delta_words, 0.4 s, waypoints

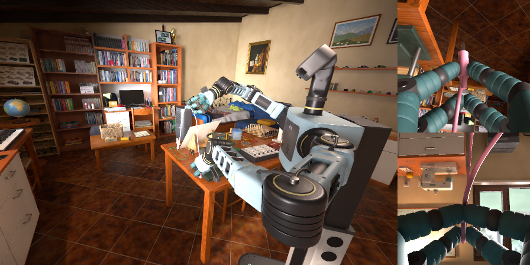R -35 152 749, -75 50 -44, 51 0 -86, 0, tips 19 -4 110, 19 6 109, -19 7 129, -19 -7 129. L 18 400 649, -26 76 60, -86 11 -51, 5, tips 19 10 131, 19 -11 131, -19 -5 130, -19 5 130. Base. Camera 1457, 1 33 95, 100 -4 0

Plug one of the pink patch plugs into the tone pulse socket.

R right 0 tipaway 0t500514487i500479478m500496498r500504498 L right 0 tipaway 0 close 5t500487494i499523488m500516491r500483491 B414426467
